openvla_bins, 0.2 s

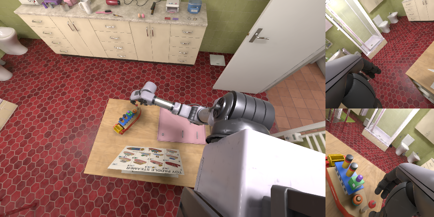R -190 -40 884, -2 41 91, -99 -16 5, 34, tips 15 22 124, 23 71 126, 5 71 125, -11 40 66, -27 38 59. L -181 396 128, 0 42 91, 93 32 -15, 96, tips 15 12 123, 26 -105 124, 5 -106 125, -16 -106 122, -40 -102 103. Base. Head -69 65. Camera 980, 0 -42 -91

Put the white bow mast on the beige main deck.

136 128 115 128 128 128 89 128 128 128 128 128 128 128 128 128 128 128 128 128 128 128 128 128 128 128 128 128 255 128 128 128 128 128 128 128 128 128 128 128 128 128 128 128 128 128 128 128 128
